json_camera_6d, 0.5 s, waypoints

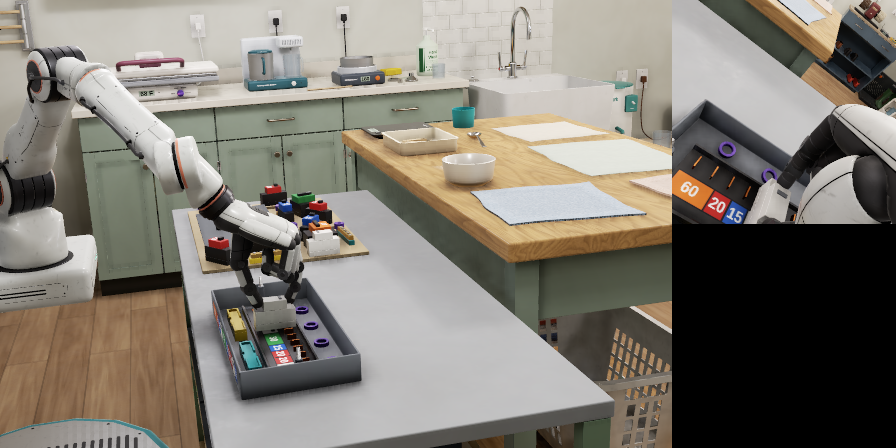R -111 126 1504, 7 95 29, 97 -14 20, 21, tips 20 38 176, 21 96 178, 9 64 89, -14 61 79, -31 60 72. Base. Camera 605, -5 -96 -27
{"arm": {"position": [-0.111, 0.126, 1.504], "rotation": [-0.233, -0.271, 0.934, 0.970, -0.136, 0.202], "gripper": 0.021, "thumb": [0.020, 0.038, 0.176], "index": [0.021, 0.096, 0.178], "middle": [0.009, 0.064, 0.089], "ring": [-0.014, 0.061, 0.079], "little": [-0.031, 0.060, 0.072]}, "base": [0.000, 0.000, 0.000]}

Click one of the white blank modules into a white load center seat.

{"arm": {"position": [-0.111, 0.129, 1.505], "rotation": [-0.233, -0.271, 0.934, 0.970, -0.137, 0.202], "gripper": 0.006, "thumb": [0.021, 0.052, 0.173], "index": [0.023, 0.081, 0.175], "middle": [0.009, 0.064, 0.089], "ring": [-0.015, 0.061, 0.079], "little": [-0.031, 0.060, 0.072]}, "base": [0.000, 0.000, 0.000]}
